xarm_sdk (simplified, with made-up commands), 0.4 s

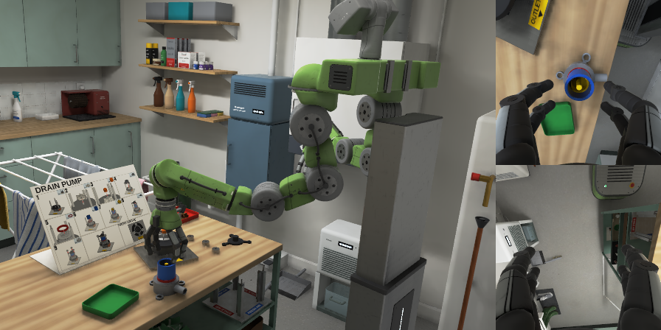R 465 -393 210, 0 0 -100, 0 100 0, 126, tips 18 -74 147, 18 74 147, -18 74 147, -18 -74 147. L 396 449 124, 0 0 -100, -98 -20 0, 76, tips 19 46 147, 18 -46 147, -18 -46 147, -18 46 146. Base. Camera -624 1213 759, 65 -71 -26, -73 -68 5
right.set_servo_cartesian([464.9, -393.0, 210.0, 179.9, -0.1, 180.0])
right.set_gripper_position(850)
right.move_thumb(18.4, -73.8, 146.7)
right.move_index(18.4, 73.6, 146.7)
right.move_middle(-18.4, 73.6, 146.7)
right.move_ring(-18.4, -73.6, 146.7)
left.set_servo_cartesian([396.2, 448.8, 123.6, 180.0, -0.3, -78.5])
left.set_gripper_position(512)
left.move_thumb(18.9, 46.0, 146.7)
left.move_index(18.4, -46.0, 146.9)
left.move_middle(-18.4, -45.6, 146.7)
left.move_ring(-18.4, 45.7, 146.3)
base.move(0.0, 0.0, 0.0)

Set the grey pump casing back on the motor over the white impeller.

right.set_servo_cartesian([465.0, -393.4, 209.7, 179.9, -0.1, 180.0])
left.set_servo_cartesian([395.9, 449.0, 118.7, 180.0, 0.0, -78.4])
left.set_gripper_position(515)
left.move_thumb(18.9, 46.7, 147.0)
left.move_index(18.4, -45.4, 146.6)
left.move_middle(-18.4, -45.8, 146.2)
left.move_ring(-18.4, 46.0, 146.3)
base.move(0.0, -0.2, 0.0)
